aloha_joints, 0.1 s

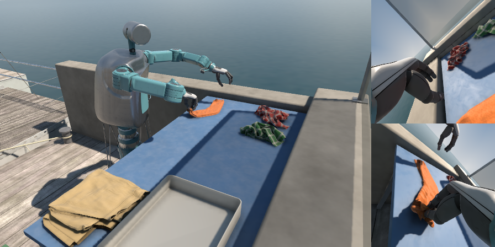R joints 94 22 -104 124 30 -77 91, 451 5 51, 11 4 -99, 92 37 12, 0, tips 16 31 124, 21 44 124, 5 43 123. L joints 93 49 -85 96 43 -43 51, 679 211 152, 36 -9 -93, -90 23 -37, 42, tips 15 -18 124, 21 -75 125, 4 -75 125. Torso joints 233. Base. Camera 529 -1573 752, -7 89 -46, 100 6 -3
[1.618, 0.853, -1.481, 1.669, 0.747, -0.758, 0.895, 0.44, 0.015, -0.018, 0.124, 0.021, -0.075, 0.125, 0.004, -0.075, 0.125, 1.640, 0.385, -1.814, 2.157, 0.529, -1.347, 1.586, 0.00, 0.016, 0.031, 0.124, 0.021, 0.044, 0.124, 0.005, 0.043, 0.123, 0.233, 0.000, 0.000, 0.000]

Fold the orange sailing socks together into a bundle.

[1.619, 0.853, -1.481, 1.668, 0.747, -0.758, 0.895, 0.44, 0.015, -0.018, 0.124, 0.021, -0.075, 0.125, 0.004, -0.076, 0.125, 1.695, 0.389, -1.789, 2.112, 0.634, -1.274, 1.503, 0.00, 0.020, 0.064, 0.109, 0.018, 0.025, 0.112, 0.005, 0.035, 0.118, 0.232, 0.000, 0.000, 0.000]
